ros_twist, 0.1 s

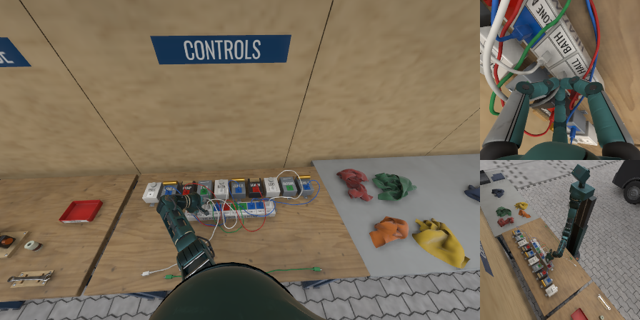R 569 141 82, 33 -8 -94, -26 95 -17, 2, tips 0 -10 152, 8 5 151, -7 4 152. Base. Camera 110 -13 876, 69 -11 -72, -16 -99 0

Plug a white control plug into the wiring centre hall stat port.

twist: {linear: {x: -0.003, y: 0.001, z: 0.015}, angular: {x: 0.00, y: 0.00, z: 0.00}}
gripper: {position: 0.021}
thumb: {thumb_x: 0.000, thumb_y: -0.073, thumb_z: 0.018}
index: {index_x: 0.077, index_y: 0.041, index_z: 0.029}
middle: {middle_x: -0.082, middle_y: 0.046, middle_z: 0.027}
cmd_vel: {linear: {x: 0.000, y: 0.000}, angular: {z: 0.00}}
